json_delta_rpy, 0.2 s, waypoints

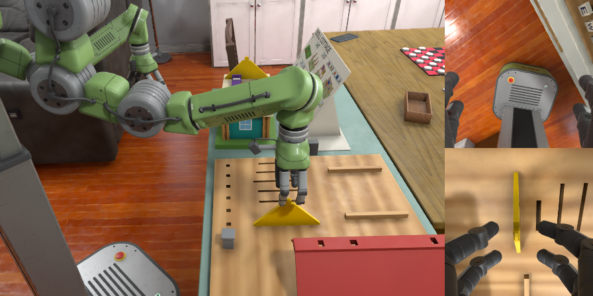R 328 -525 121, 0 0 -100, 71 70 -1, 42, tips 19 -29 147, 18 28 146, -18 29 146, -18 -29 146. L 400 123 128, 0 0 -100, 17 -98 0, 126, tips 18 74 147, 18 -74 147, -18 -74 147, -18 74 147. Base. Camera -201 -877 679, 56 60 -57, 71 -70 -4

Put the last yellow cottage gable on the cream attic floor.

{"right": {"position": {"x": -1.3, "y": -1.1, "z": -8.9}, "grip": 0.26, "thumb": {"thumb_x": 0.0, "thumb_y": 5.0, "thumb_z": 0.0}, "index": {"index_x": 0.0, "index_y": -4.0, "index_z": 0.0}, "middle": {"middle_x": 0.0, "middle_y": -5.0, "middle_z": 0.0}, "ring": {"ring_x": 0.0, "ring_y": 4.0, "ring_z": 0.0}}, "left": {"position": {"x": 0.0, "y": 0.1, "z": 0.0}, "rotation": {"roll": -0.1, "pitch": 0.0, "yaw": 0.0}}, "base": {"forward": 0.2, "left": 0.0, "turn_left": 0.0}}
